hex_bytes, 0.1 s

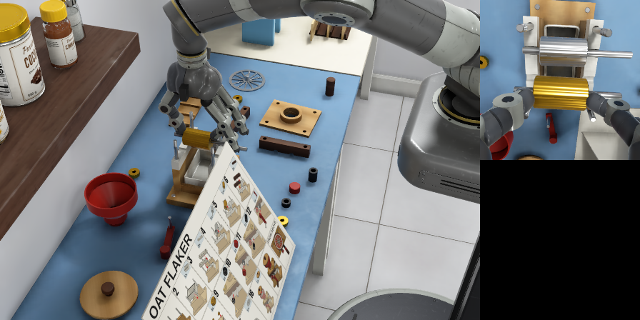R -98 918 1112, 1 100 -1, 96 -1 -28, 56, tips 0 -40 175, 30 96 176, 0 39 178, -30 94 176. Base. Camera 1098, 0 67 74, 100 1 0

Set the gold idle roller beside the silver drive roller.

8057FF87E8008027E4BAF800800800800800800800800800800800800800800800
